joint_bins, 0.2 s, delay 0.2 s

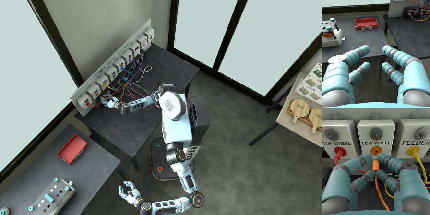R joints 10 21 -22 121 -42 -84 147, 543 -315 211, 74 -62 -26, -64 -77 0, 7, tips 19 -14 131, 19 9 131, -19 7 131, -19 -10 131. L joints -47 54 56 119 123 -64 31, 403 358 254, 58 -70 -42, -77 -64 0, 21, tips 19 19 131, 19 -19 131, -19 -19 131, -19 19 131. Torso joints 663. Base. Camera 232 569 1731, -7 -45 -89, -99 10 3

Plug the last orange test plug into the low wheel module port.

128 128 128 128 128 128 128 53 128 128 128 128 129 128 128 132 131 128 124 131 128 128 128 128 128 128 128 50 128 128 128 128 128 128 128 128 128 128 128 128 128 128 128 128
